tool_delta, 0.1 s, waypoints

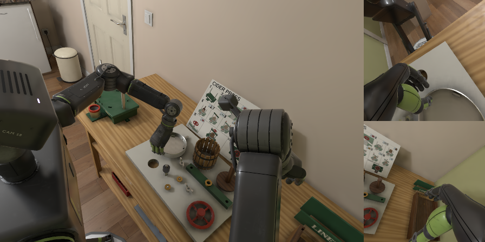R 223 393 266, 0 100 0, 90 0 43, 96, tips 15 -12 123, 21 106 124, 4 106 125, -13 107 122, -28 104 102. L -7 777 669, 20 96 21, 66 -29 70, 18, tips 15 -31 124, 21 -63 126, 4 -63 125, -13 -64 122, -28 -66 109. Base. Camera 856, 8 67 74, 99 -12 0

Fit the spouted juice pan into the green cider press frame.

R500500500 L500499509501500500499t500500500i500500500m500500500r500500500l500499500 B500500500
